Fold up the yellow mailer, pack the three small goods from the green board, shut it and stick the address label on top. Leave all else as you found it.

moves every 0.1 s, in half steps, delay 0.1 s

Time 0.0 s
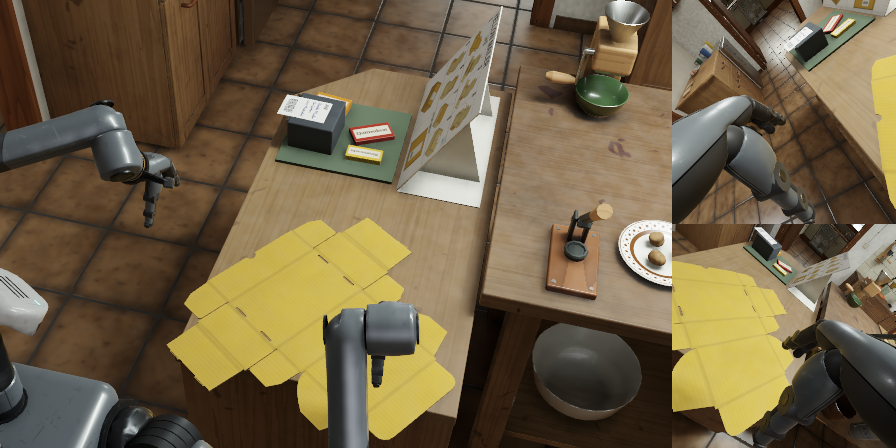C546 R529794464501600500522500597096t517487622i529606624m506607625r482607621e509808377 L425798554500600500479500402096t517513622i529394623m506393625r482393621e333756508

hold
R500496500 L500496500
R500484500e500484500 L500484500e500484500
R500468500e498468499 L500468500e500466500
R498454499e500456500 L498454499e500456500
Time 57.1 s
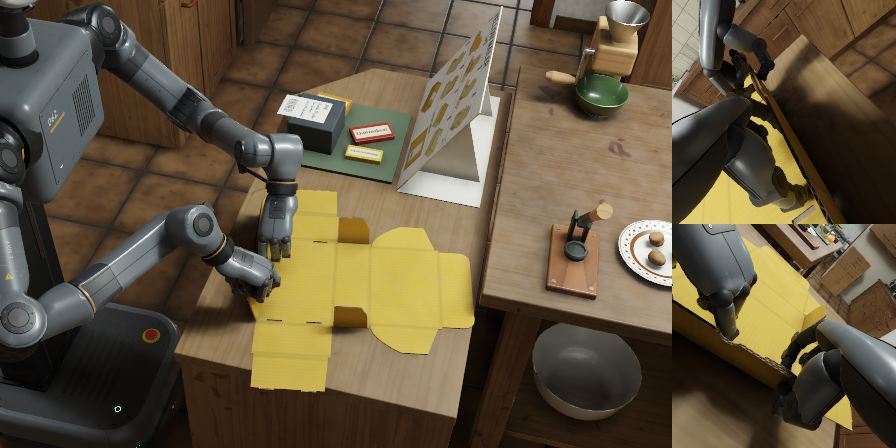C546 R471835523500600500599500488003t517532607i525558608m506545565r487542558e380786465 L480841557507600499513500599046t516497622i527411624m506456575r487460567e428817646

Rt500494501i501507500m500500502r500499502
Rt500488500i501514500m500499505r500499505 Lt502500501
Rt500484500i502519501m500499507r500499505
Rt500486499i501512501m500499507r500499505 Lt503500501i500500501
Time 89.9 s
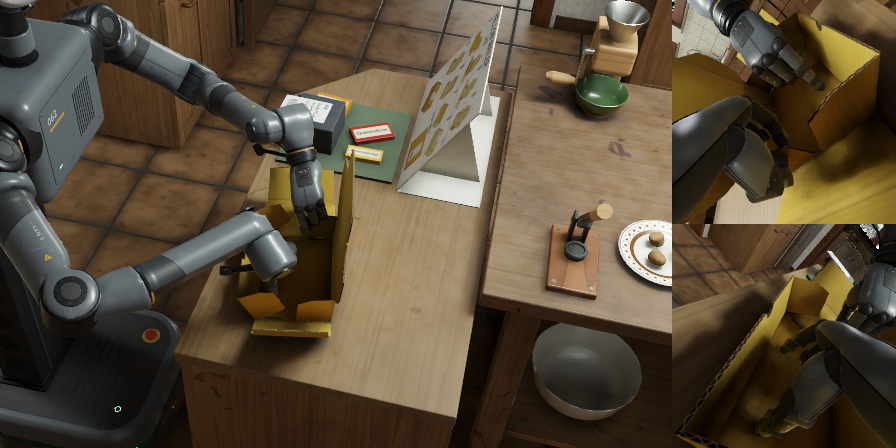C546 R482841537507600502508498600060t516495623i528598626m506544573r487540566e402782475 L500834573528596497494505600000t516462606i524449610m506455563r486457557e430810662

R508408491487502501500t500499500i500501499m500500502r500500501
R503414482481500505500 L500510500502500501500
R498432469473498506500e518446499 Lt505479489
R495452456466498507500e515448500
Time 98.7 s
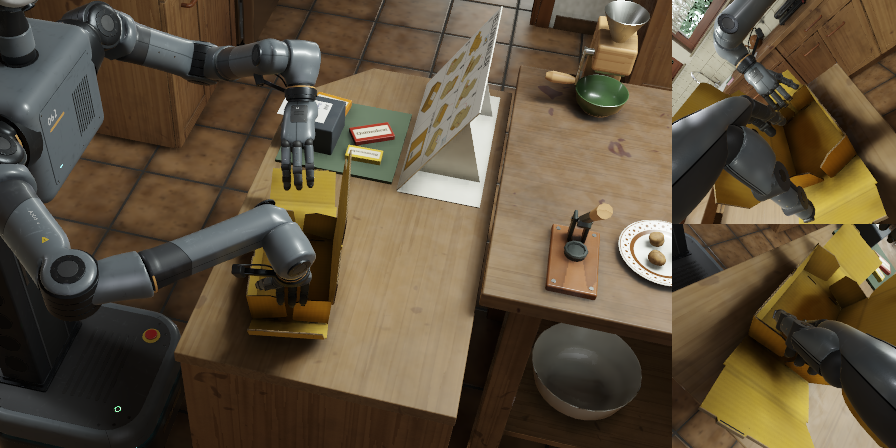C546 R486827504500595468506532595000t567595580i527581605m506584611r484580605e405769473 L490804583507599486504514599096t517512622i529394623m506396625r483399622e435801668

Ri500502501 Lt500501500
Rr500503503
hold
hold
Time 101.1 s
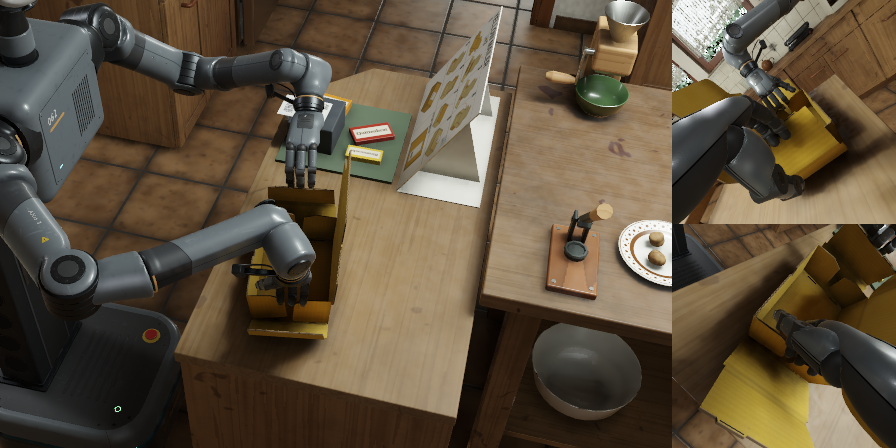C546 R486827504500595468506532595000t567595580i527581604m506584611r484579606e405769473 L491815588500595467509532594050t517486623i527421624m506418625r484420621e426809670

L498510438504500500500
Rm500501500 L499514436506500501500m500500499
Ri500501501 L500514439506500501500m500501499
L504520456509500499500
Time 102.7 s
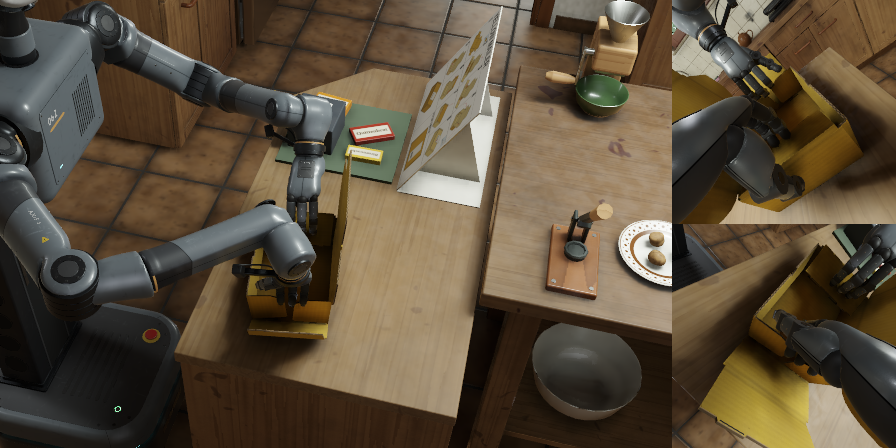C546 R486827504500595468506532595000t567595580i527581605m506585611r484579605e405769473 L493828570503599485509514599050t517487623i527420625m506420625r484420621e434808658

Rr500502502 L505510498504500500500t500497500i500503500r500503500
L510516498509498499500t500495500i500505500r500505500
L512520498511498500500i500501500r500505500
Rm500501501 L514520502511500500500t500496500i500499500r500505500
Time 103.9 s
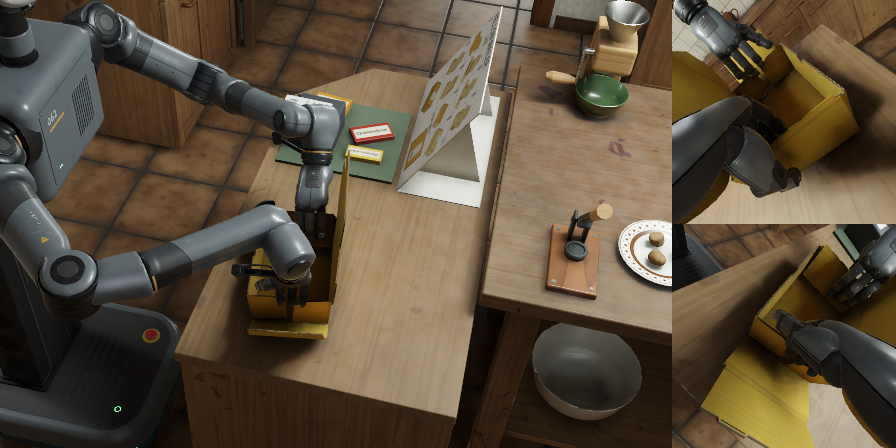C546 R486827504500595468506532595000t567595580i527581605m506585611r484577606e405769473 L497834572503600497509502600039t517476623i527420625m506420625r485425621e437805656

Rm500499500 L507508503t500498500
L506510502502498501500t500498500
Rr500505502 L506510501
Ri500500501 L506512501t500498500
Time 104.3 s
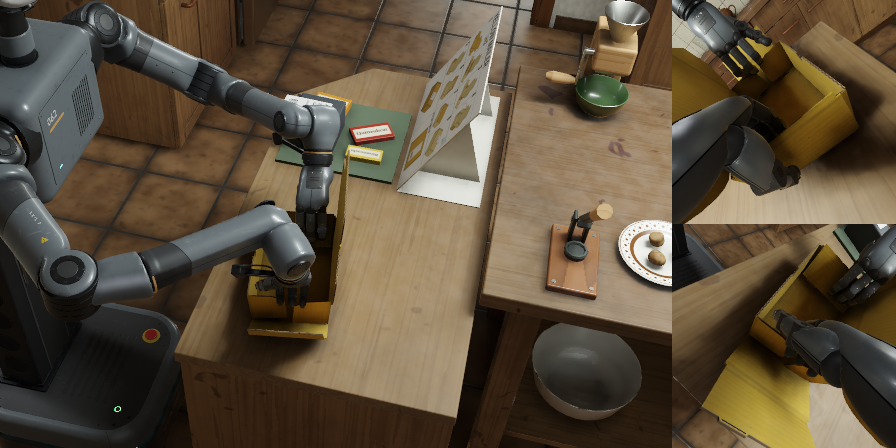C546 R486827504500595468506532594000t567595580i527581605m506585611r484577606e405769473 L497835573504600499508501600037t517473623i527420625m506420625r485425621e438805656

Rm500500499 L506516502502500501500
Rr500506502 L504520502t499498500
L504522502
Rr500506501 L504522502r500501500
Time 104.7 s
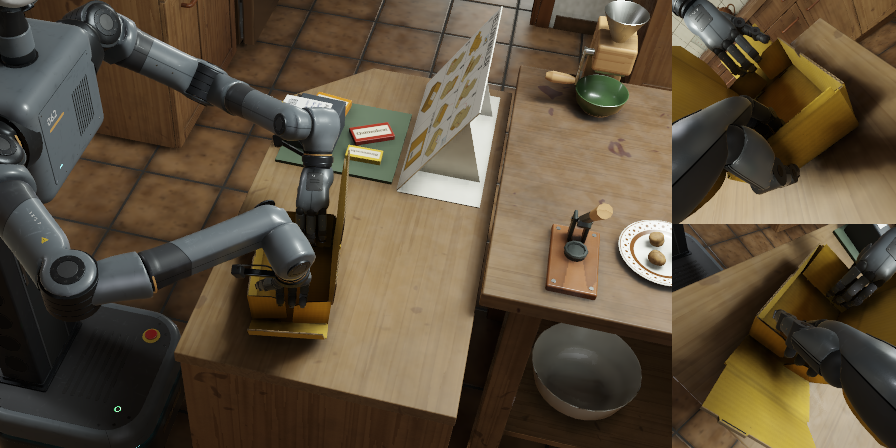C546 R486827504500595468506532594000t567595580i527580605m506585610r484577606e405769473 L497836573504600499509501600035t517471623i527420625m506420625r485424621e438805655

Rr500506501 L504522502t500499500
Ri500502500 L504520502t500499500
Rm500500501r500506502 Li500501500r500501500
Lt500499500i500501500
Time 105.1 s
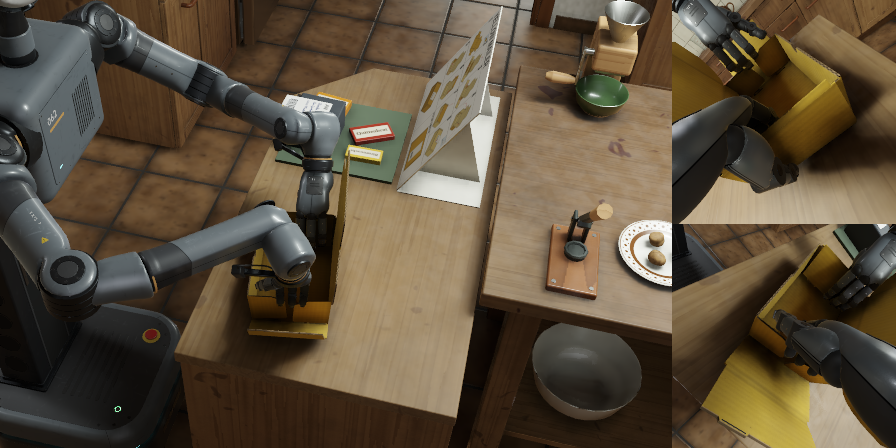C546 R486827504500595468506532594000t567595580i527581605m506585610r484579605e405769473 L498839573504600499509501600034t517470623i527420625m506420625r485423621e437806655

Li500501500
Li500501500
Rr500505503 Lt501495498i500505499m500503499r500502499
Lt502481493i499513498m500507498r500504499
Lt504469486i498521496m500511497r500506499
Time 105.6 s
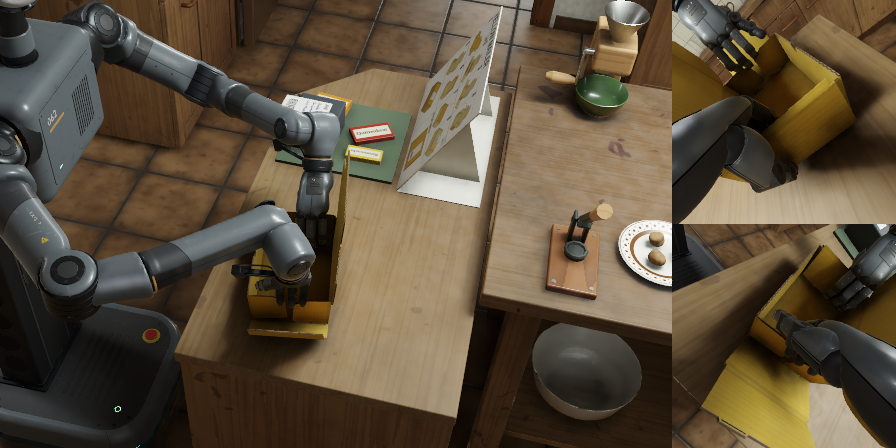C546 R486827504500595468506532595000t567595580i527581605m506585611r484579605e405769473 L498839573504600499508501600029t517467622i527421624m506421624r485424621e437806655

Lt504470485i498522496m500512498r500506499
Lt504472486i498521495m500510498r500506499
R500520496r500504503 Lt504476488i498520495m500509498r500506499
L502500490t505479490m500509498r500506499
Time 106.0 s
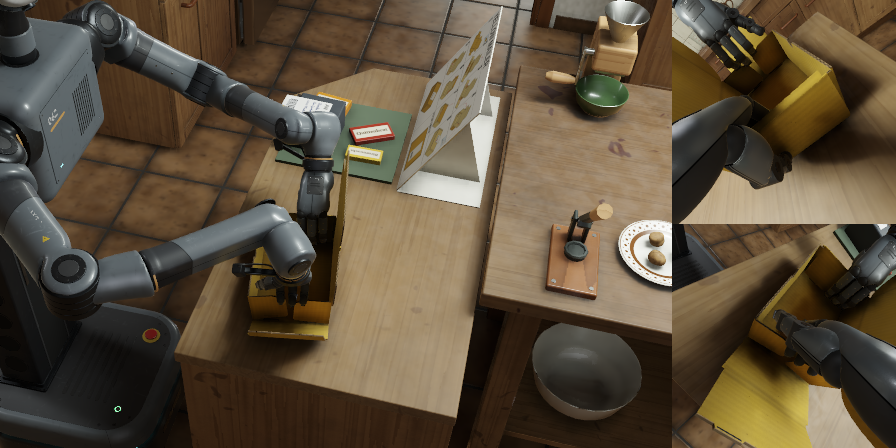C546 R487827505501595468506532594000t567595580i527581605m506585611r484579605e405769473 L498840574503600500508500600009t517455618i526430624m506429623r485429620e437806656

R499520493 Lt504485493i499514496m500506498r500504499
L500500489t501496498i500504499m500501500r500499500
R498520495i500500501 Lt500502500i500497500m500497500r500497500
Lt500502500i500496500m500496500r500496500
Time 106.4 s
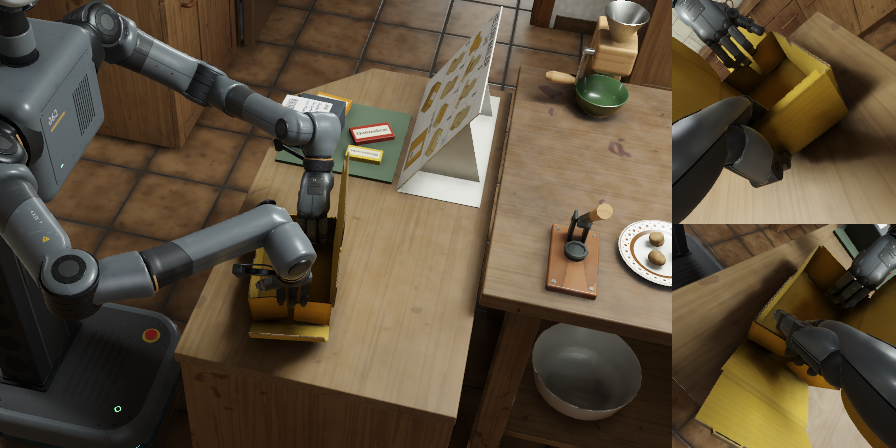C546 R487827504500595468506532594000t567595580i527581605m506585611r484579606e405769473 L498840574503600500508500600006t516454618i526431624m506431623r485431620e437806656

Lt500501500i500497500m500496500r500496500
Ri500501500 L502500496t500501499i500498500m500497500r500497500
R499520497 Lt500505500i500496500m500495500r500495500
L503502499t500519503i501492501m500493501r499494501
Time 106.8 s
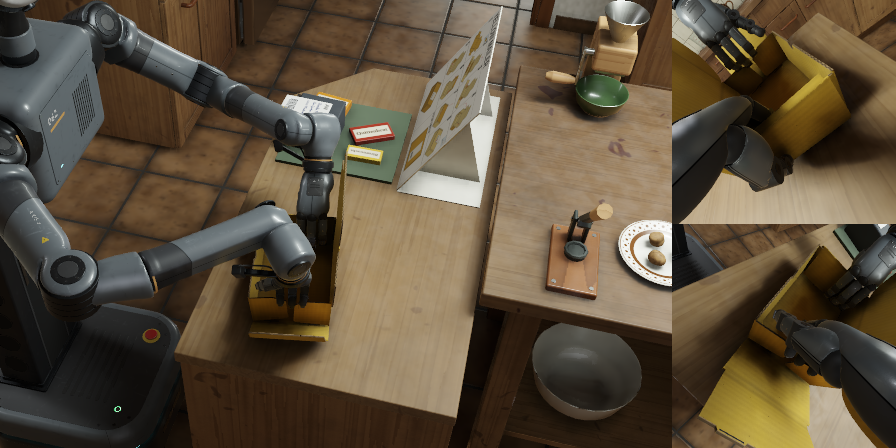C546 R486827504500595468506532594000t567595580i527580605m506585611r484579606e405769473 L498840573503600500508500600016t516459619i526426624m506426623r485427620e437806655

Rr500504502 Lt501526504i501491501m500494501r500496501
Lt501519503i501493500m500496501r500499501
Ri500501501 Lt500508502i500497500m500498501
R501518498 L504504502i500502500m500498501
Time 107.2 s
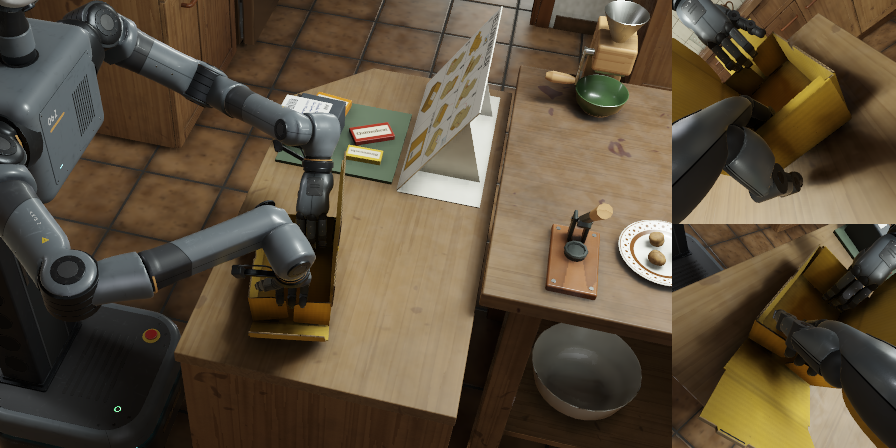C546 R486828504500595468506532594000t567595580i527581604m506585611r484579606e405769473 L498839573504600499508500600049t517483623i527416625m506419624r485421621e437806655

Li500505500m500499500
Rr500504501 Lt500501500i499506500r500502500
R500518496 L503502497i500505500m500502500
L504494495i500505500m500503500
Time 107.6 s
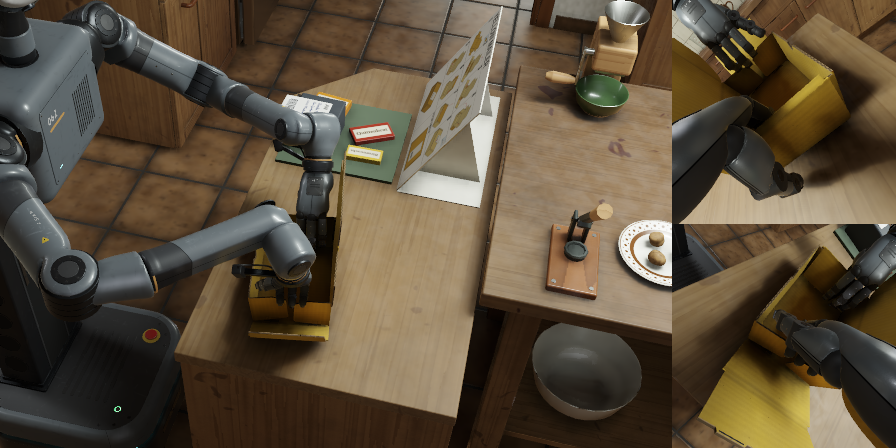C546 R486828504500595468506532594000t567595580i527581605m506585611r484579606e405769473 L498840573504600499508500600049t516484624i527420625m506417625r485422621e437806655

L502482494m500504500
L502476496m500503500
Ri500502501 L503476499i500503500m500502500r500499500
Rr500503502 L504484500
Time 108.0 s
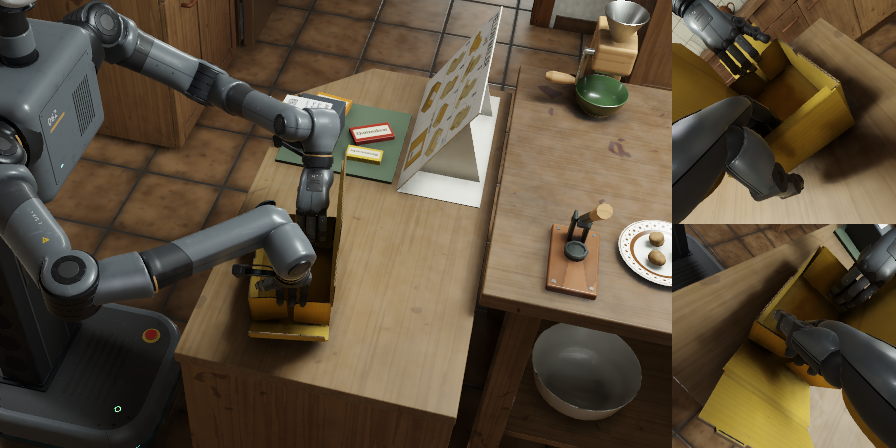C546 R486828504500595468506532594000t567595580i527581605m506585611r484580605e405769473 L497835572504600500508500600046t516484624i526422625m506422625r485423621e438805655

hold
hold
Li500503499
Rr500503502 Lt500498500m500503500r500502500
Lt500495500i500501500m500505500r500505500
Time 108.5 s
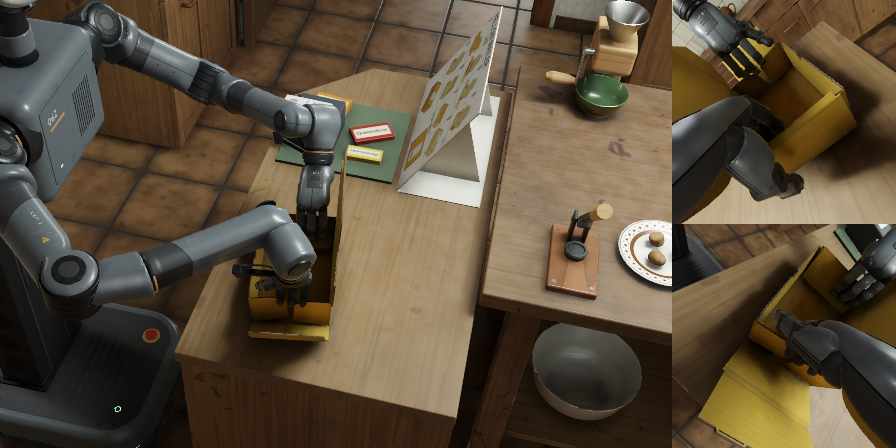C546 R486828504500595468506532594000t567595580i527581605m506585611r484579605e405769473 L498834572504600500508500600045t516484624i526423625m506422625r485422621e438804655

L504504502m500505500
Rr500503502 Lt500495500i500500501m500500499r500505500
Lt500496500i500499500r500505500
Ri500501501 Lt500496500i500500499m500499500r500501500
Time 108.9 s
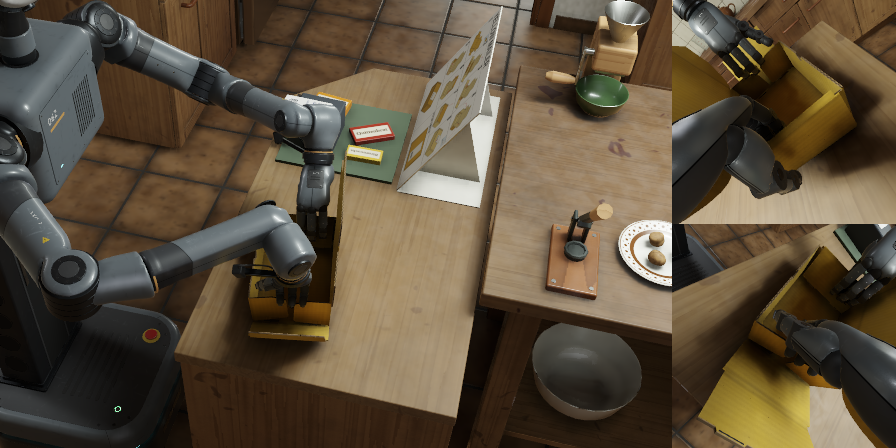C546 R486828504500595468506532594000t567595580i527581605m506585611r484579605e405769473 L498834573503600499508500600039t517479624i526423625m506424625r485427621e438805655

L503504499t500496500
Lt500496500
Rr500503502 L503506499t500496500
L503508499t500496500i500499501
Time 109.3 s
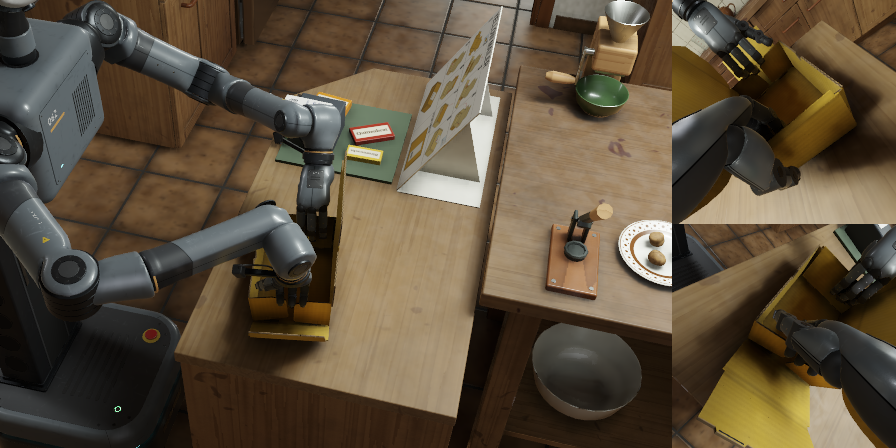C546 R486828504500595468506532594000t567595580i527581605m506585611r484579606e405769473 L498834573504600500508500600035t517475624i526423624m506423625r485427621e438805655

L503512499t500496500
L502516501t500497500
L504518502t500496500
Rr500503502 L504518502t500496500
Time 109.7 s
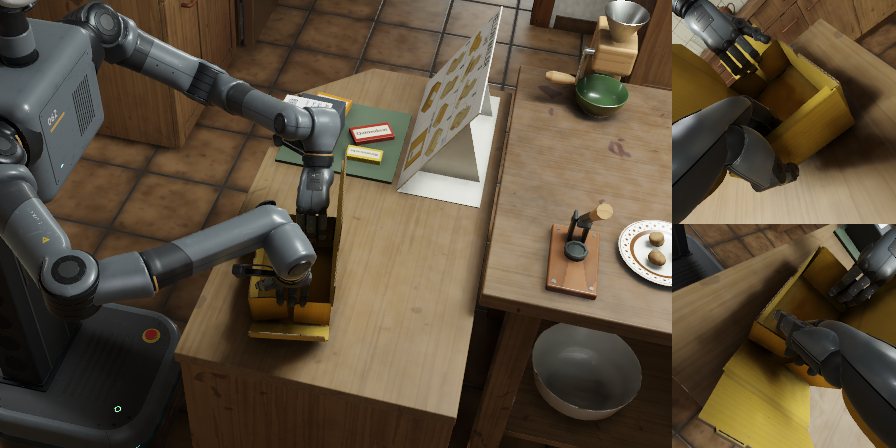C546 R486828504500595468506532594000t567595580i527581605m506585611r484579606e405769473 L498836573504600499508500600031t517470624i526422625m506423625r485427621e438805655

L504518500t500496500
L503516499t500496500
L503512499t500497500
L503508499t500496500
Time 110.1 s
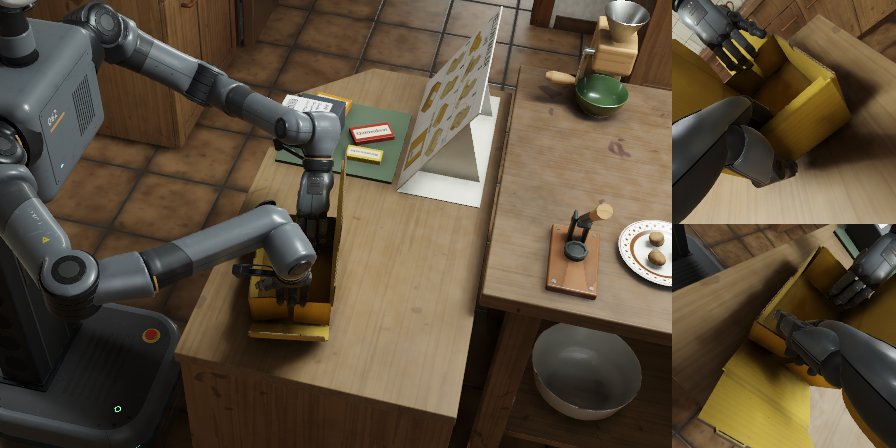C546 R486828504500595468506532594000t567595580i527581605m506585611r484579606e405769473 L498839573504600499508500600026t517465624i526422625m506423625r485427621e437806655

Lt500496500
Lt500496500
Lt500496500
Lt500498499i500503500m500502500
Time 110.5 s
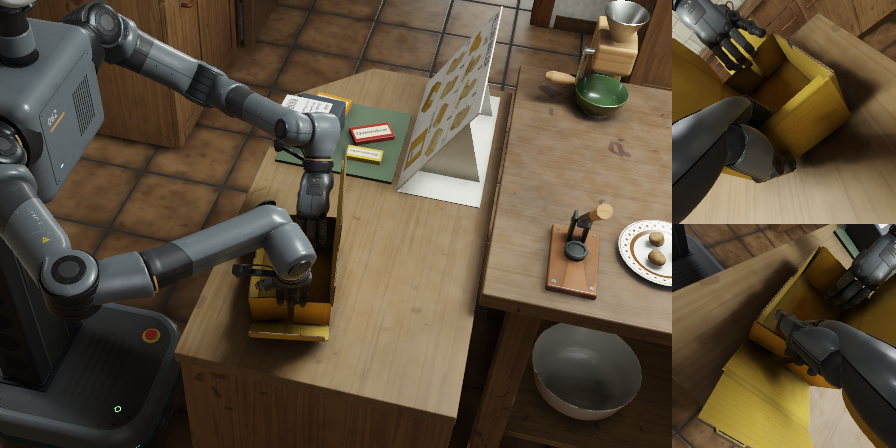C546 R486828504500595468506532594000t567595580i527581605m506585611r484579606e405769473 L498839573504600499508500600021t517460624i526422625m506423625r485427621e437806655

Lt502484493i499511498m500507498r500503499
Lt504476489i500504500m500506500r500505500
Li499508501m500508502r501509501
Lt504481491i499508501m500508502
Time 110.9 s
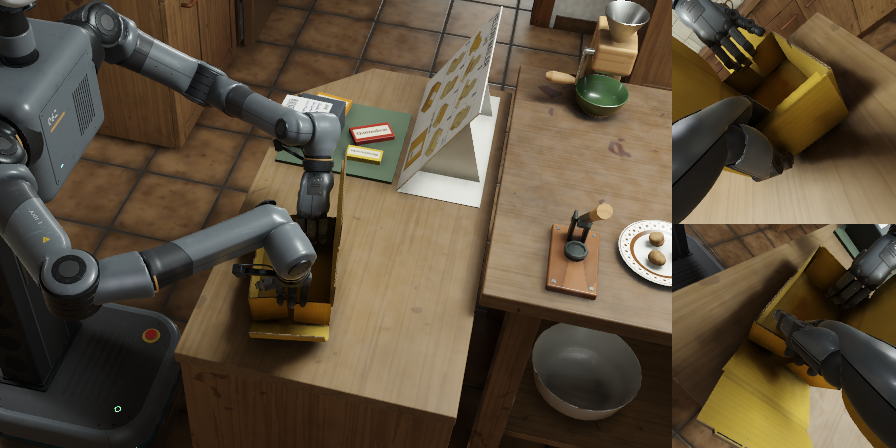C546 R486828504500595467506532594000t567595580i527581605m506585611r484579606e405769473 L498840574503600500508500600009t517453621i526427625m506428625r485429621e437806656

Lt503485492i499509500m500509501r501508500
Li500505500m500511499r500505499
R498518495
Rr500504502 L502502494m500508498r500503499
